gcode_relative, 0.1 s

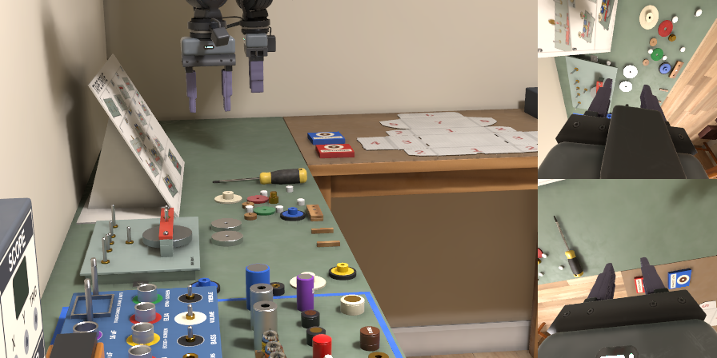R 144 -229 182, 0 0 -100, 0 -100 0, 46. L 256 203 222, 0 1 -100, -100 -6 0, 52. Base. Camera 267 1793 526, -7 -96 -27, -100 8 -2

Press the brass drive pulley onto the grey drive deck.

T2 G91 G1 X-12.2 Y-8.6 Z-15.3 A0.1 B0.0 C7.0 S26.1
